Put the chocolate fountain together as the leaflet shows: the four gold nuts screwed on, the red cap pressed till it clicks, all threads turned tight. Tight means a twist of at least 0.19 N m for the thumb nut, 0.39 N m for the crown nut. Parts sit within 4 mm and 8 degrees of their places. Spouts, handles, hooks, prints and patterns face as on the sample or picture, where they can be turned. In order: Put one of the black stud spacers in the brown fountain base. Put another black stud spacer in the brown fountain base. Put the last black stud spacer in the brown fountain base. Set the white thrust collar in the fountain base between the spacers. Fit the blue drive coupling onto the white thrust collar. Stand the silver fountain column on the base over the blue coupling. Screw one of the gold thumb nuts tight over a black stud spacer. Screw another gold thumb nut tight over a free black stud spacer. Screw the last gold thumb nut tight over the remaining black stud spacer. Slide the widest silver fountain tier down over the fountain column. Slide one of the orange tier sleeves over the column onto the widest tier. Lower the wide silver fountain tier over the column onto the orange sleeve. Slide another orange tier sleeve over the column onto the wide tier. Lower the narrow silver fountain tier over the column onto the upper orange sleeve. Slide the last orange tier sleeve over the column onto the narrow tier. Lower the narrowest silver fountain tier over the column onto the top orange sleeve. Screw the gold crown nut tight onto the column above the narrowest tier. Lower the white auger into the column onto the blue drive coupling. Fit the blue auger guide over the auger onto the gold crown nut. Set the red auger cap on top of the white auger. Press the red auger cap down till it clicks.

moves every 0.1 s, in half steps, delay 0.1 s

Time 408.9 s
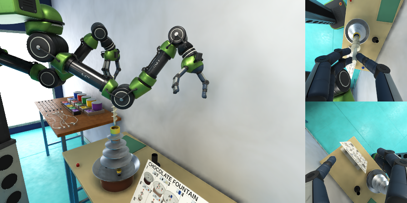C516 R534535404489585449402481490097t500442646i512556647m488556647e464547432 L443532477499600497566503575007t500508645i512480646m488488646e366533466

hold
hold
L496510501
L494522503
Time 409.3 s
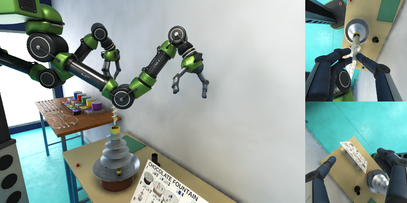C516 R534535404489585449402481490097t500442646i512556647m488556647e464547432 L443533477499600497566503575007t500508645i512480646m488488646e366533465

L494534503
L494538500
L496540499
L496542499
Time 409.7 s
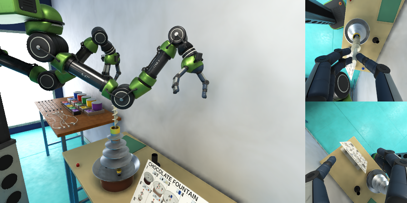C516 R534535404489585449402481490097t500442646i512556647m488556647e464547432 L443538477499600497566503575007t500508645i512480646m488488646e365536466

L497542497
L496542499
L496542499
L496542499
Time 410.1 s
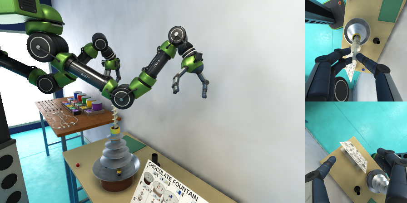C516 R534535404489585449402481490097t500442646i512556647m488556647e464547432 L443544477499600497566503575007t500508645i512480646m488488646e363540466

L496544499
L496542499
L497542497
L497544497
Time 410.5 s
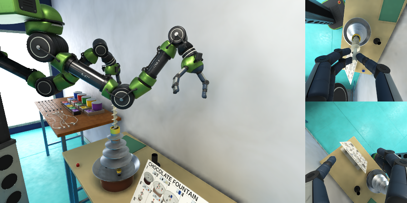C516 R534535404489585449402481490097t500442646i512556647m488556647e464547432 L443552477499600497566503575007t500508645i512480646m488488646e360544466

L496554499
L496568499
L496588499
L496606499
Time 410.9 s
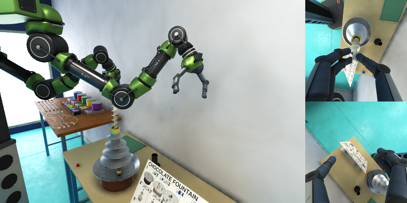C516 R534535404489585449402481490097t500442646i512556647m488556647e464547432 L443561477499600497566503575007t500508645i512480646m488488646e358549466

L496618499
L496622499
L496624499
L496624499
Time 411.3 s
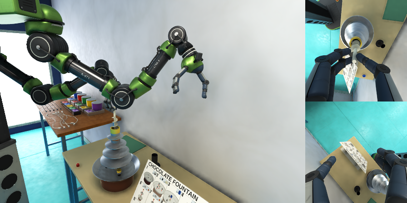C516 R534535404489585449402481490097t500442646i512556647m488556647e464547432 L443579477499600497566503575007t500508645i512480646m488488646e352556466

L496614499
L496600499
L496574499
L496552499
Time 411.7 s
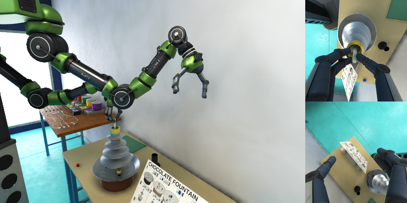C516 R534535404489585449402481490097t500442646i512556647m488556647e464547432 L443597477499600497566503575007t500508645i512480646m488488646e348561466

L497528500
L497514500
hold
hold
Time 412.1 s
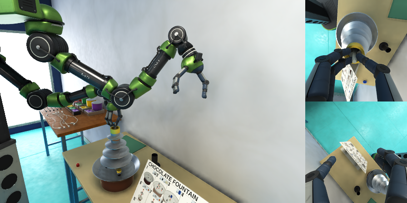C516 R534535404489585449402481490097t500442646i512556647m488556647e464547432 L443602477499600497566503575007t500508645i512480646m488487646e346563466

hold
L496500499t500494498m500508497
Lt500498499m500503499
Lt500501500i500499500m500499500
Lt500502500i500497500m500498500
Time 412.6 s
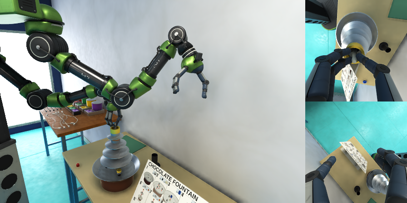C516 R534535404489585449402481490097t500442646i512556647m488556647e464547432 L443602478499600497566503575008t500508645i512480646m488486646e346563466

L497498497t500504500i500496500m500497500
L497494497t500505500i500495500m500496500
L497478497i500498500
L493458501t500508500i500501500m500498500
L473438510497494500500i500504500
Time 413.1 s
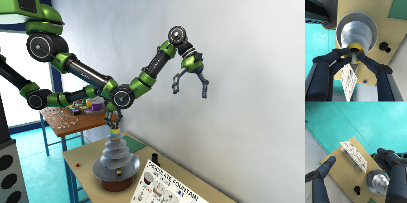C516 R534535404489585449402481490097t500442646i512556647m488556647e464547432 L443602477499600497566503575017t500513645i512475646m488482646e346563466

L448432525494486500500i500506500
L410454543492480500500
L378486559490476502500
L356518569489476503500
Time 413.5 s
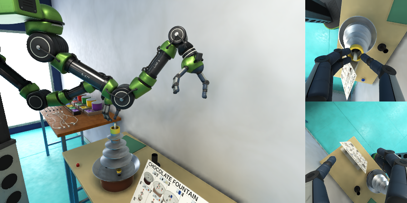C516 R535535404489585449402481490097t500442646i512556647m488556647e464547432 L437593480500600495562504579021t500519645i512480646m488482646e344565468

L349536574490478504500
L348548572490478504500
L349556571492480506500
L351560569493480504500
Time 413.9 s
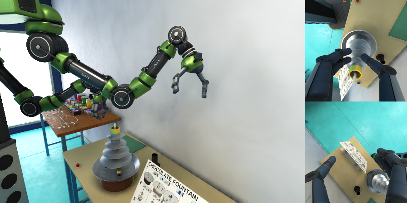C516 R534535404489585449402481490097t500442646i512556647m488556647e465547432 L418596490500599490553509585021t500519645i512481646m488482646e328577472

L352562571493480504500
L354562569493480504500
L352562568493480504500
L352562568493480504500
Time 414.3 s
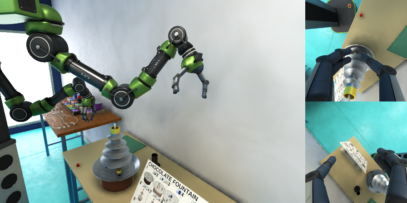C516 R534535404489585449402481490097t500442646i512556647m488556647e465547432 L393606503500599485542514590021t500519645i512481646m488482646e310585474

L352562568493480504500
L352562568494478503500
L351562567494478503500
L351562567496478504500
